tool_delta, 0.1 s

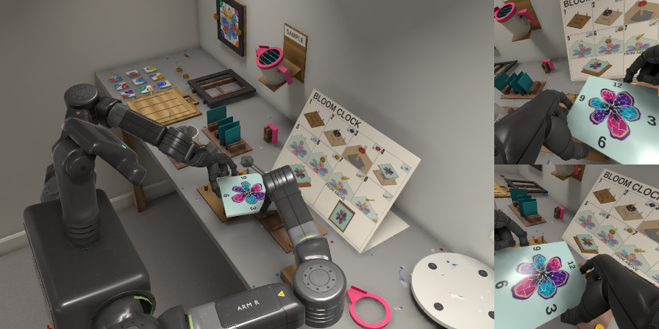R 61 889 933, -29 94 15, 54 3 84, 49, tips 13 2 125, 14 86 125, 6 45 62, -10 43 56, -22 41 51. L -61 893 1010, 31 92 -23, -54 -3 -84, 41, tips 15 -8 124, 14 -82 121, 6 -45 62, -10 -43 56, -22 -41 51. Base. Camera 979, 0 63 78, 100 0 0

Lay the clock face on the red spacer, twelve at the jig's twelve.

R539531512505500485485t505508501i502492501m500500500r500500500l500500500 L468488486506501485485t504491500i501506500m500500500r500500500l501500500 B500500500
